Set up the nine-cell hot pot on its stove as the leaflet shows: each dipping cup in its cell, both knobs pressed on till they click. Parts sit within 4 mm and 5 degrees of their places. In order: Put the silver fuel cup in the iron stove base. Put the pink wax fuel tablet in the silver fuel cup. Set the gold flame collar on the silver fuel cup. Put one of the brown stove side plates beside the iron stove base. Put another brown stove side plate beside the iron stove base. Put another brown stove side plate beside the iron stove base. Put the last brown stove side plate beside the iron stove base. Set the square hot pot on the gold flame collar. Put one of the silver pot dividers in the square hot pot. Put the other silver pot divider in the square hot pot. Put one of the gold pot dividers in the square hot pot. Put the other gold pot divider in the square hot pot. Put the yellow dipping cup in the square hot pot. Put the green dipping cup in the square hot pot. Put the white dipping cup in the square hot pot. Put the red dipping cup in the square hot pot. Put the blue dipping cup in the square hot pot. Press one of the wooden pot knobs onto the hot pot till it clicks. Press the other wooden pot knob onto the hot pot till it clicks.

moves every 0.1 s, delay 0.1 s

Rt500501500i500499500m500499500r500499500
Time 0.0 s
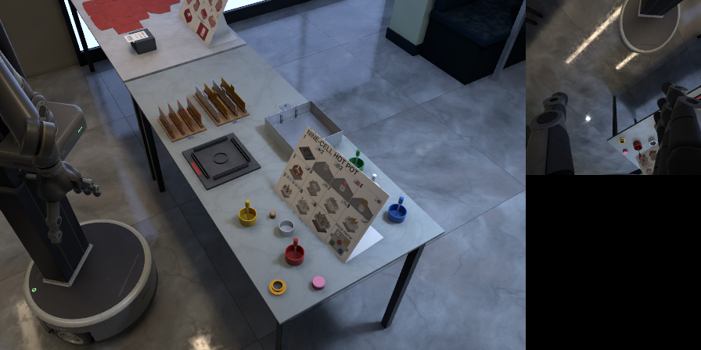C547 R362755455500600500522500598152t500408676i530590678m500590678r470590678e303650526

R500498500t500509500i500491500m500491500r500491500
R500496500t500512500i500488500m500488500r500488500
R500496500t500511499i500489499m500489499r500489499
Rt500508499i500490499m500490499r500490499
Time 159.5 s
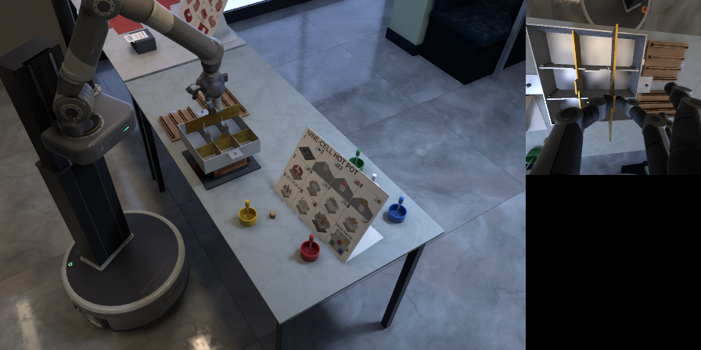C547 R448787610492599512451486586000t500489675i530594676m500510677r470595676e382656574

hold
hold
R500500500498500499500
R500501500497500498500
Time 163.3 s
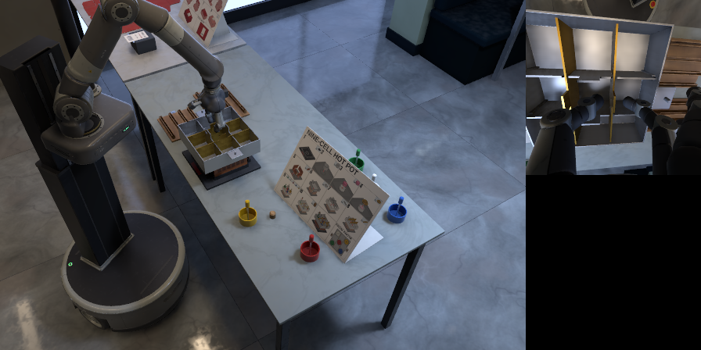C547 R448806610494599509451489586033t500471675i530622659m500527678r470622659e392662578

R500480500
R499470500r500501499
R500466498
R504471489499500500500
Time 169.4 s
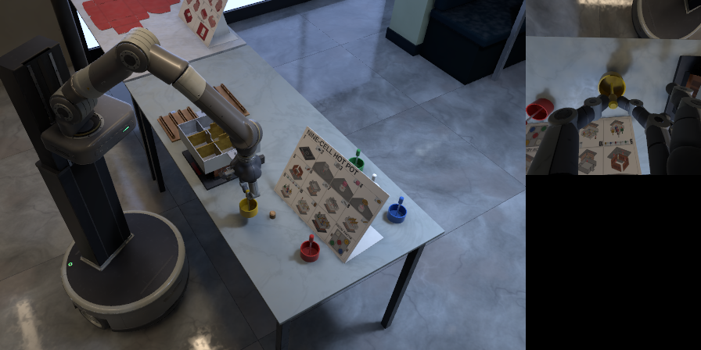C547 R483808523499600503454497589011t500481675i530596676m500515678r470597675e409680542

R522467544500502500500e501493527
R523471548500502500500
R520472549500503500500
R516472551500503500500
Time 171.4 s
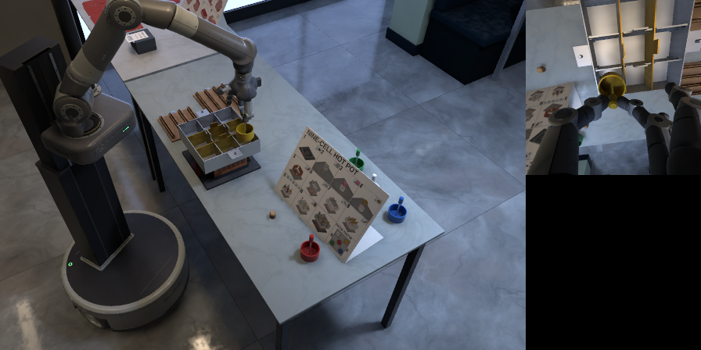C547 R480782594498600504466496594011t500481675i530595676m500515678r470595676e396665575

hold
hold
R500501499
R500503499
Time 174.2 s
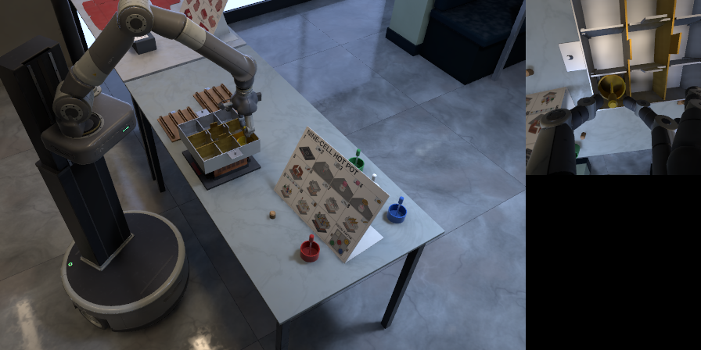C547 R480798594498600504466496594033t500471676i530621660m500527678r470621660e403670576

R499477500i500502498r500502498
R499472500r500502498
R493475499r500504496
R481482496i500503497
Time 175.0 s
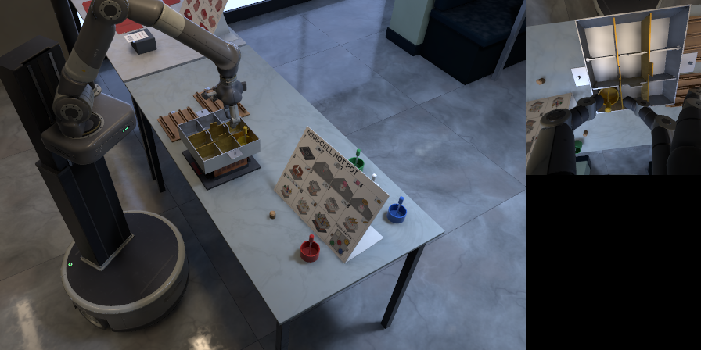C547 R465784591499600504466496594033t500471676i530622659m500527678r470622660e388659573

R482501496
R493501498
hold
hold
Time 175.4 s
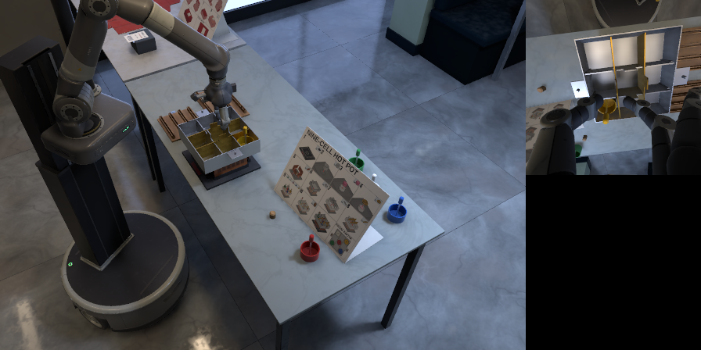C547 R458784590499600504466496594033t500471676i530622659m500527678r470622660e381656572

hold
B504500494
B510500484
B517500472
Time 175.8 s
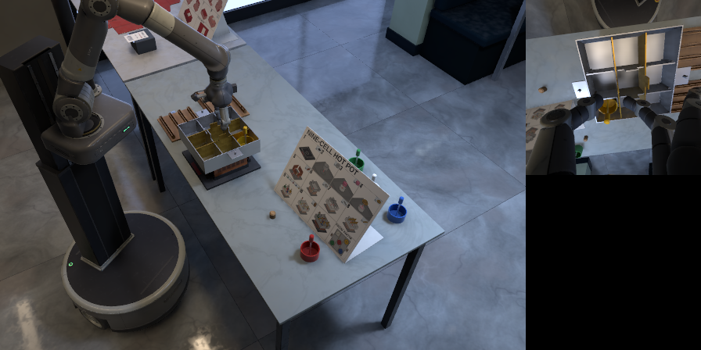C547 R459784588498600503467496594033t500471676i530622659m500527678r470622660e382656572

B524499462
B531499452
R501500498 B536498444
R500500498500501500500 B541498436
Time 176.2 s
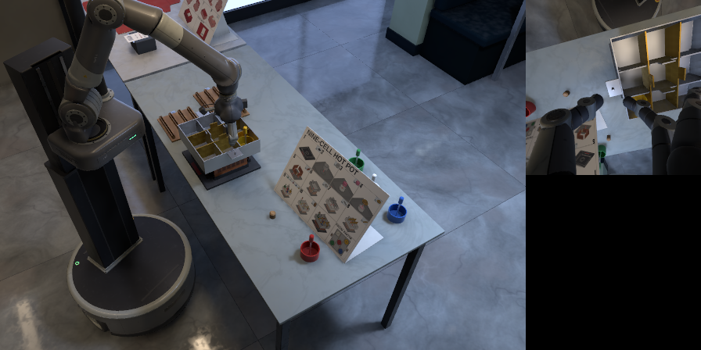C547 R469784564499600504480496598033t500471676i530622659m500527678r470622660e390656560

B544497431
R500500499 B546497427
B548497424
B549497423
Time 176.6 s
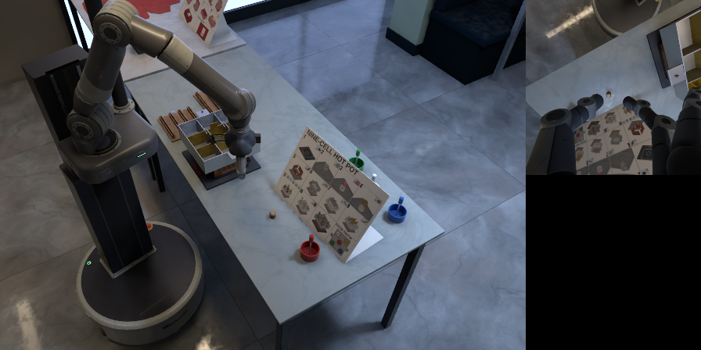C547 R479784521500600504502496600033t500471676i530622659m500527678r470622660e400656535

B548496423
B546497426
B543497433
B539497438
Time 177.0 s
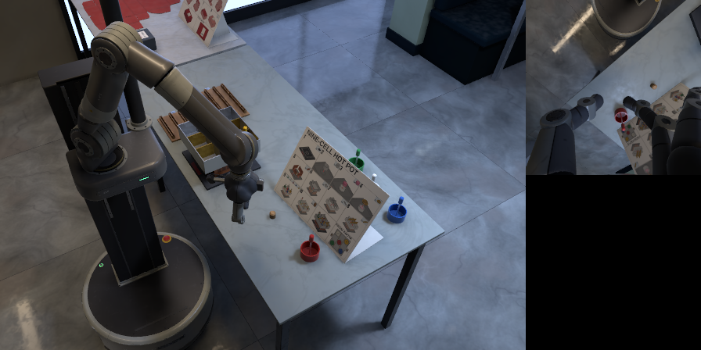C547 R480784474500600504525496597033t500471676i530622659m500527678r470622660e406656506

B534498446
B529498456
B523499465
R500500502 B516499475
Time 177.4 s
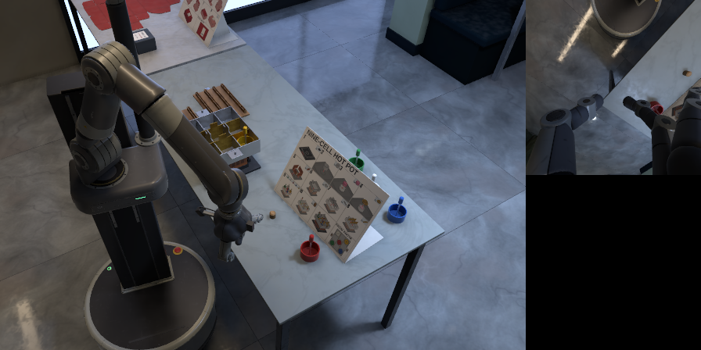C547 R473784442501600504540496591033t500471676i530622659m500527678r470622660e406656484

B508499486
R500499503500499500500 B503499496
B502499505
B504499513
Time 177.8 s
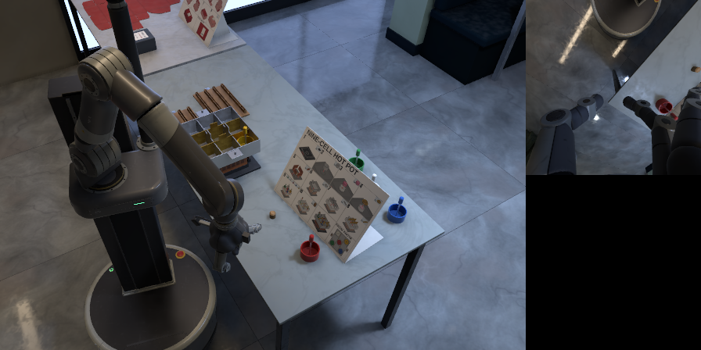C547 R472784437501600504542496591033t500471676i530622659m500527678r470622660e406656478

B508499522
R501500500 B511499531
B513500539
B515500547
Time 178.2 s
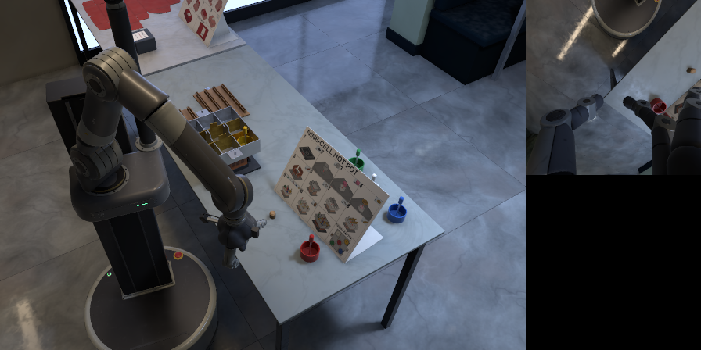C547 R479784440501600504536496593033t500471676i530622659m500527678r470622660e409656477

R500500501 B518500553
B520500560
B522501568
B524501574
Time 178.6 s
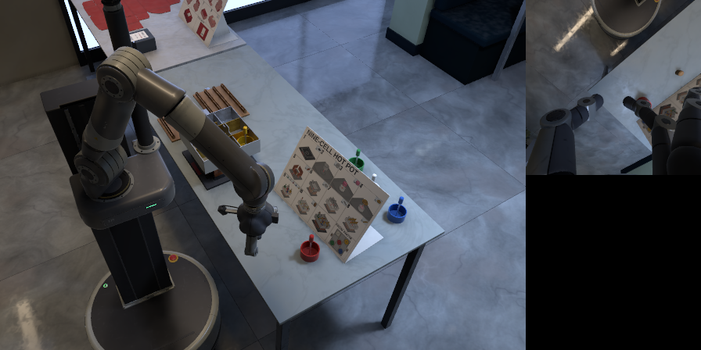C547 R492784451500600504521496598033t500471676i530622659m500527678r470622660e417656477

R501500501 B526501578
B527502582
R500500500 B528502587
B529502588
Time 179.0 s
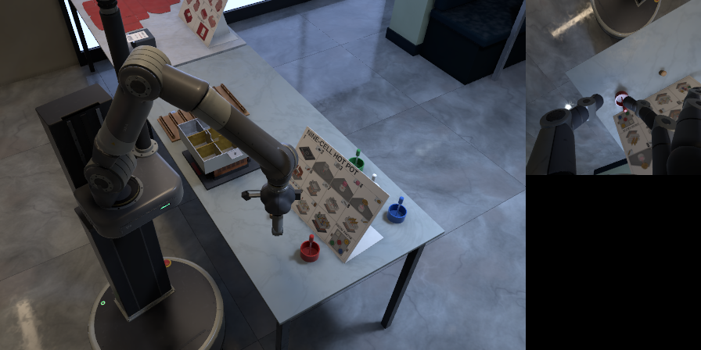C547 R508784470499600504499496600033t500471676i530622659m500527678r470622660e428656478

B529503589
R500500500 B529503590
B529503587
B530503585
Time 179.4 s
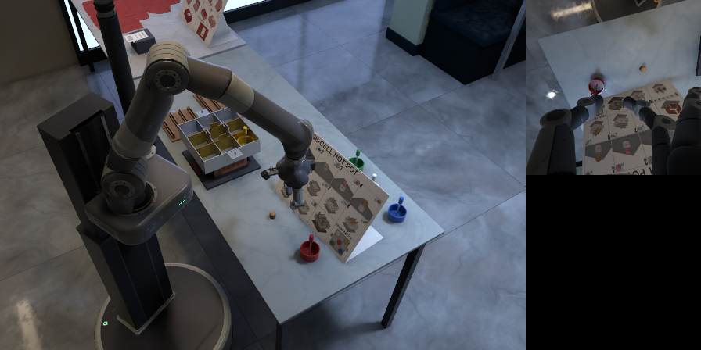C547 R520784496498600504473496596033t500471676i530622659m500527678r470622660e441656483

B529503584
B528503581
B526503576
B525503571
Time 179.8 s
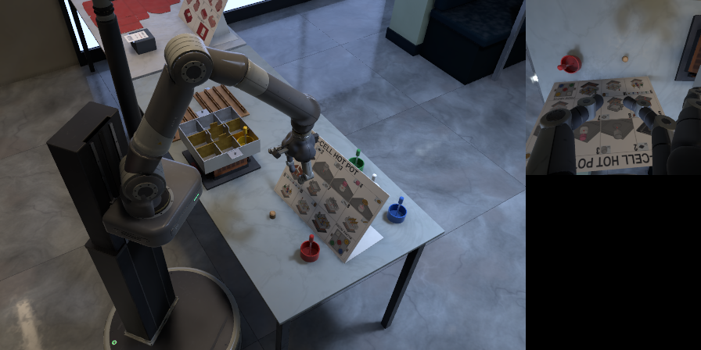C547 R525784522497600503451496587033t500471676i530622659m500527678r470622660e452656491

B523502565
R500500499 B522502559
B519502554
B517502548
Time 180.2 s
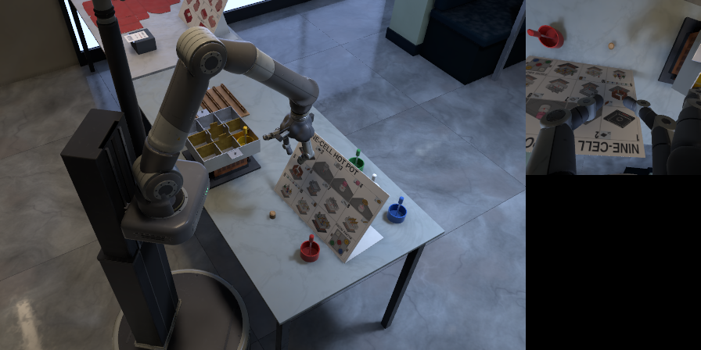C547 R525784544497600503434496575033t500471676i530622659m500527678r470622660e459656499

B515502540
B512501532
R501500499 B509501525
B507501519
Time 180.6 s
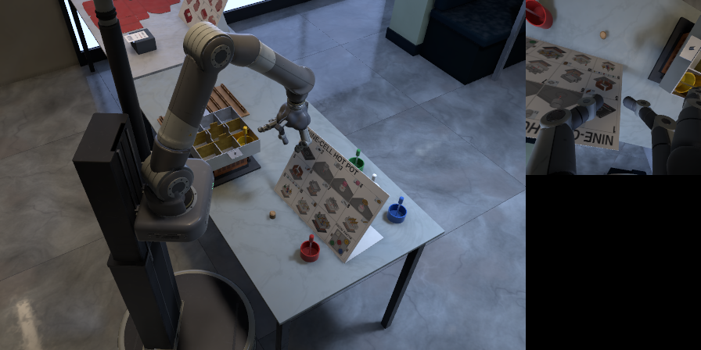C547 R523785557496600502426496567033t500471676i530622659m500527678r470622660e463656505

B504501511
R500500499
R500499498
hold
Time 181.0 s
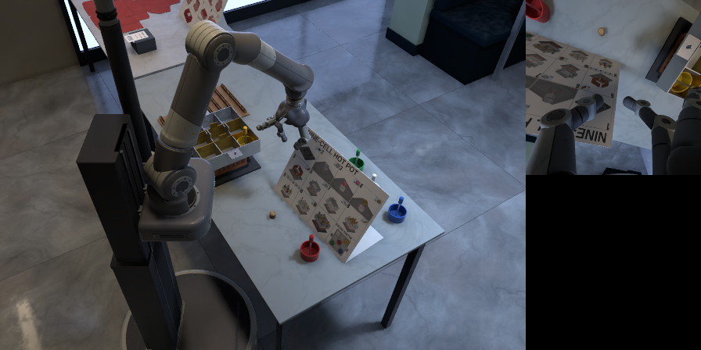C547 R522784559496600502424496565033t500471676i530622659m500527678r470622660e464656506

R500500500
hold
hold
R500490500 B500500500
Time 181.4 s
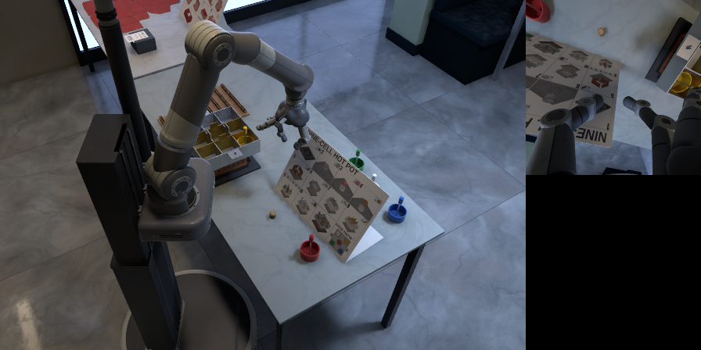C547 R522784559496600502424496565033t500471676i530622659m500527678r470622660e464656506

R501478501
R504465504
R509460510501500499500
R518468520
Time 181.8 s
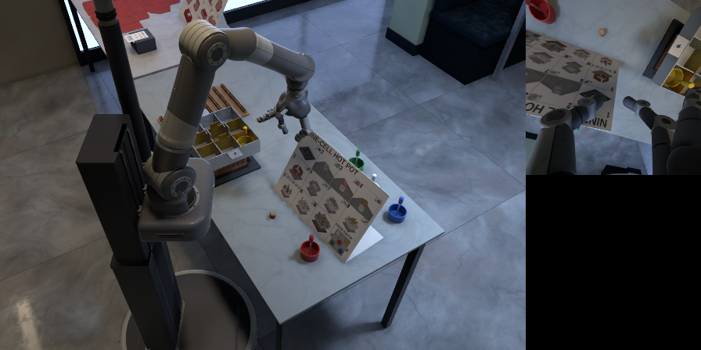C547 R523773561497600503424496565033t500471676i530622659m500527678r470622660e461654504

R527483529501501499500
R534502536502501498500
R538515539502501498500
R541522537503501497500
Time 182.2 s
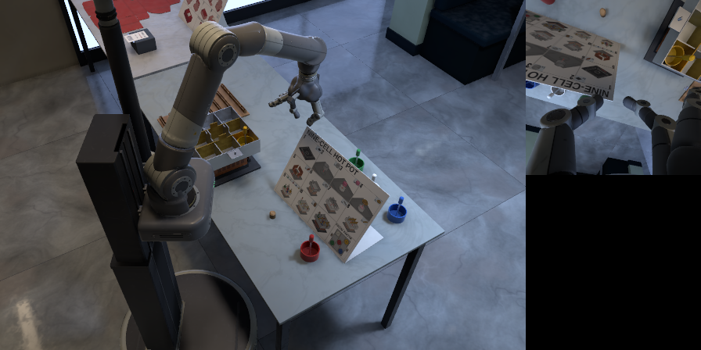C547 R535768574499600505425496566033t500471676i530622659m500527678r470622660e466658509

R544525532504500497500
R548526524504500497500
R551527516503501496500e531534519
R554527507503501496500e530534514
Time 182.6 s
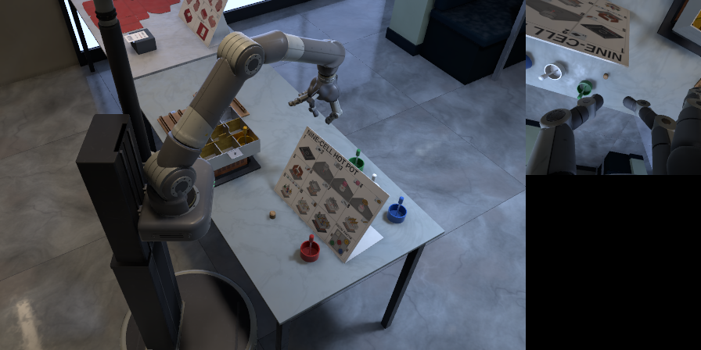C547 R555779586502600509425496566033t500471676i530622659m500527678r470622660e482671520

R555526501504501496500
R555527495504501496500
R553529492503500497500
R547532493503500497500
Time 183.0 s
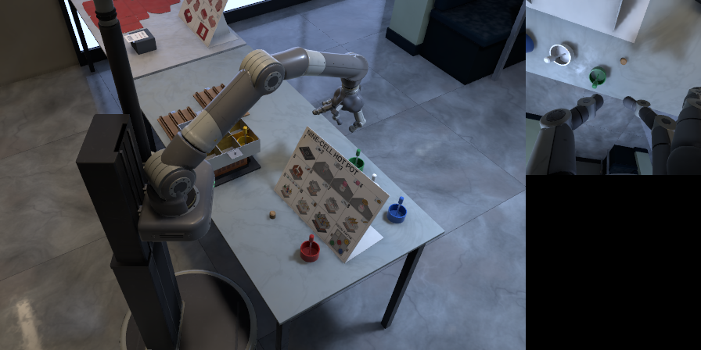C547 R579791586506599512426496567033t500471676i530622659m500527678r470622660e496688524

R538536494
R522539496502501497500
R509539498501500498500
R502532499
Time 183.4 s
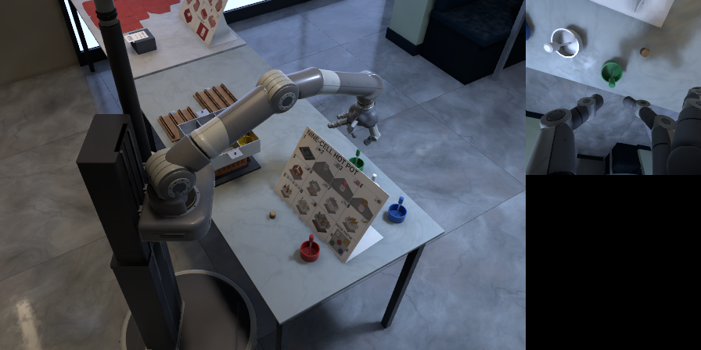C547 R592806584508599515427496568033t500471676i530622659m500527678r470622660e507704524

R500523500
R500512500
hold
R500500500
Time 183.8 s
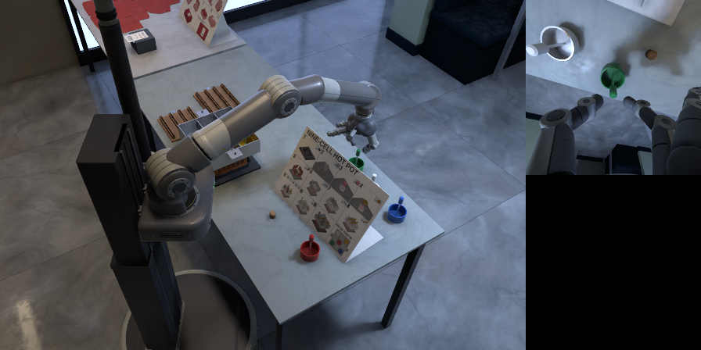C547 R593815584509599515426497567033t500471676i530622659m500527678r470622660e509710525

hold
R499501500
R499507500
R499514501
R500519501
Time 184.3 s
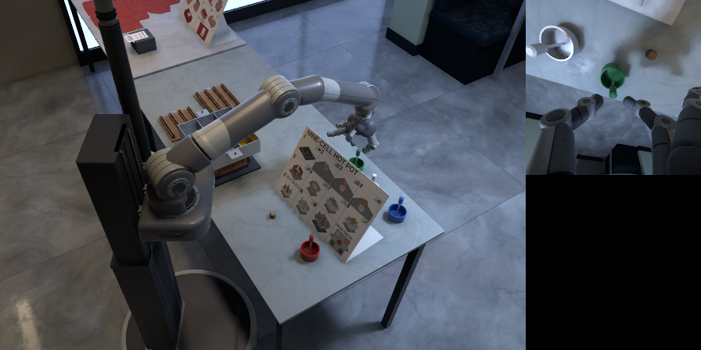C547 R592816584509598515426497567033t500471676i530622659m500527678r470622660e509710525

R500517500
R500510499
R500502500
hold
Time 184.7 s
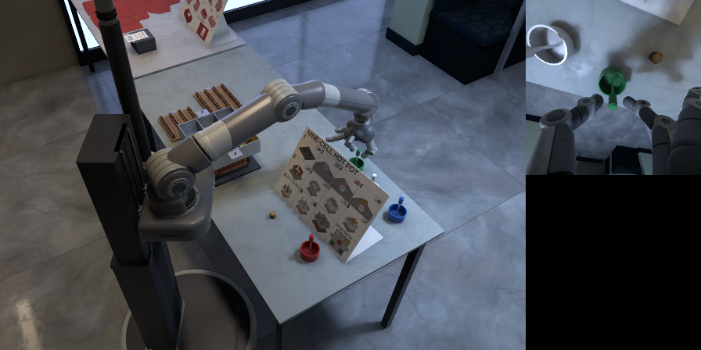C547 R592823585509599515426497567033t500471676i530622659m500527678r470622660e510714526

hold
Rt500504500i500502498m500496500r500503497
Rm500495500
Rt500504500m500495500
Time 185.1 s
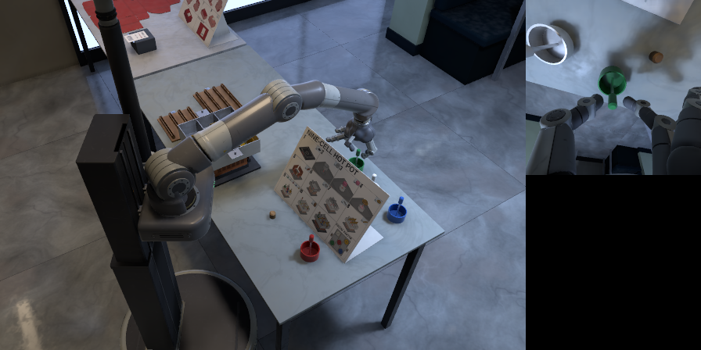C547 R592823585509598515426497567032t500471676i530622659m500527678r470622660e510714526

Rt500504500i500503497m500495500
Rt500504500m500495500
Rt500504500m500495500
Rt500504500m500495500
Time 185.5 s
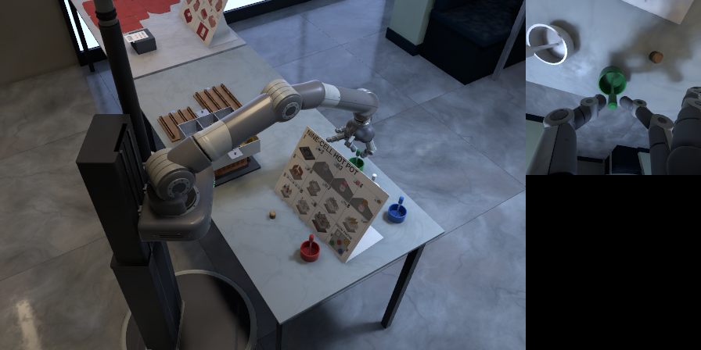C547 R592823585509598515426497567021t500476675i530621660m500520678r470621660e510714526

Rt500504500m500495500
Rt500504500m500495500
Rt500499500m500499499
Rt500503499i500502498m500494497r500502498
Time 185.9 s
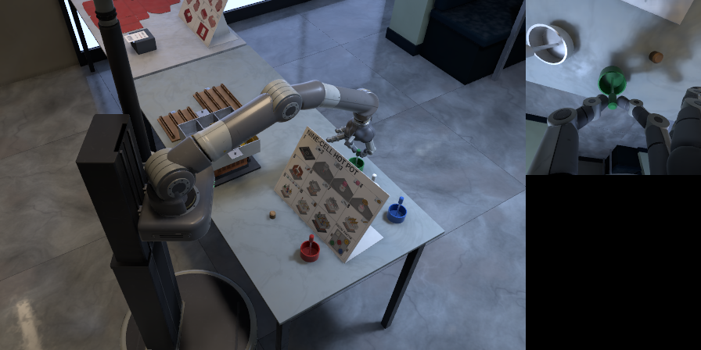C547 R592823585509598515426497567013t500480676i530621660m500516679r470621661e510714526

Rt500507497i500498501m500488495r500499501
Rt500509496i500494504m500486494r500495504
Ri500493505m500487495r500493506
Rt500509497i500496503m500487495r500492506
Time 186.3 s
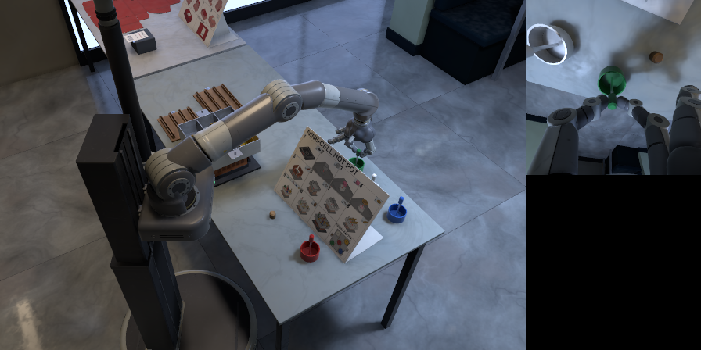C547 R592823585509598515426497567011t500480675i530613667m500514677r470617664e510714526

Ri500499501r500493505
Ri500501499
R500498500
R500489500
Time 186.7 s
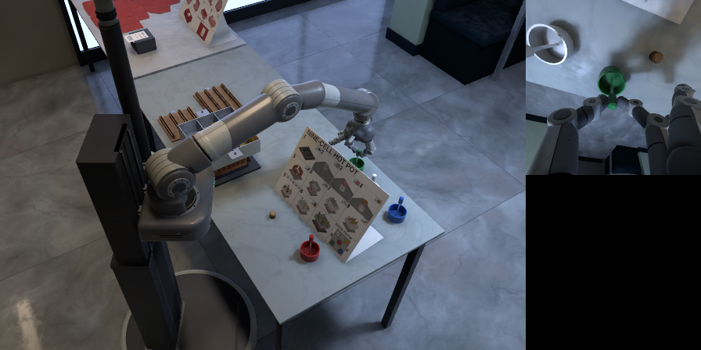C547 R592823585509598515426497567011t500481675i530607671m500514677r470607671e510714526

R499478500i500502499r500502499
R496469501
R489466503
R474466510e480464503
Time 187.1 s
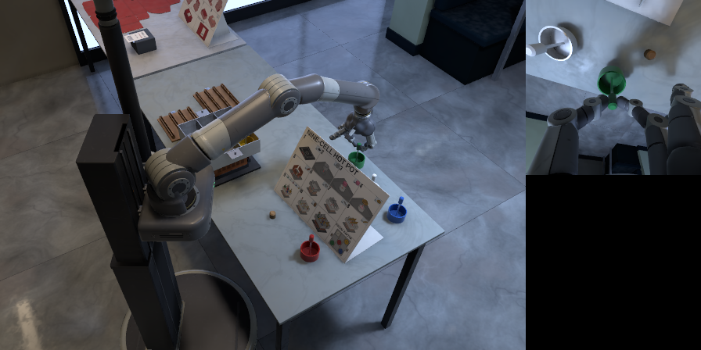C547 R591813585509598515426497567011t500481675i530606672m500514677r470608671e508709525

R458469516e472458506
R448473520e468458506
R444477521500500501500e467462505
R443479522500499501500e467467505
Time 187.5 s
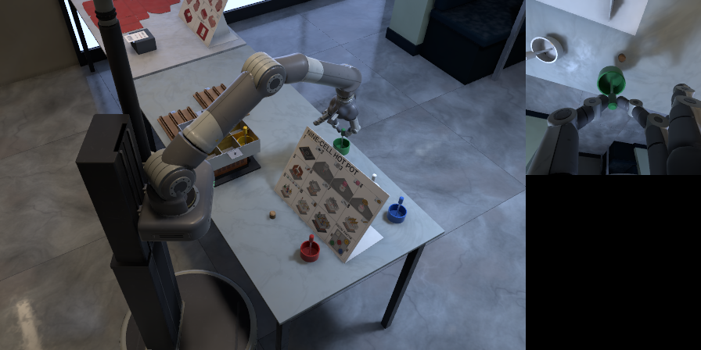C547 R572800593510598515426497567011t500481675i530607671m500514678r470608670e497691527

R443480522e467471505
R442481522
R442482521
R441482519500499501500
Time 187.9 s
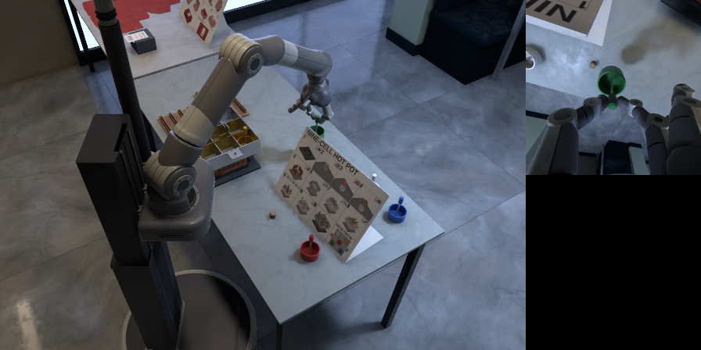C547 R547791603509598516426496567011t500481675i530607671m500514678r470608670e482677528

R440481517
R440481515
R440481513
R440481510e467482495
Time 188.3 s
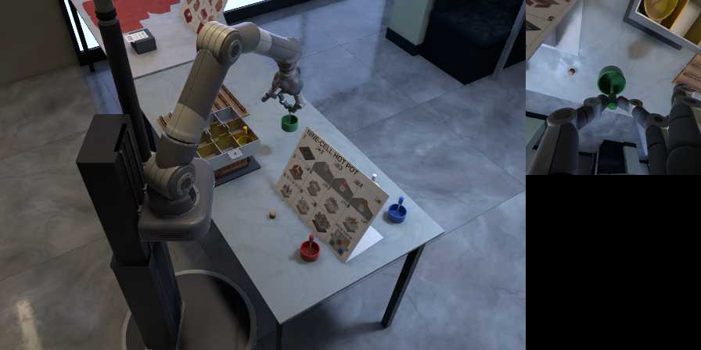C547 R521783610509598516425496566011t500481675i530607671m500514678r470608670e468667528

R439481508500499501500e467483493
R438481506
R438482503
R439482501
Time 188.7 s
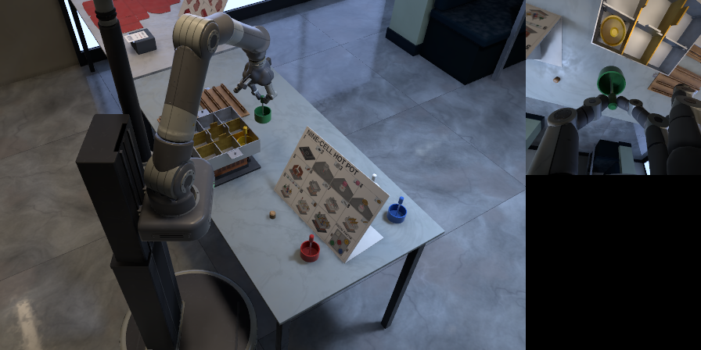C547 R494775613509598516425496566011t500481675i530607671m500514678r470608670e453659524

R438481499
R438481497499499501500
R438482495
R439483494
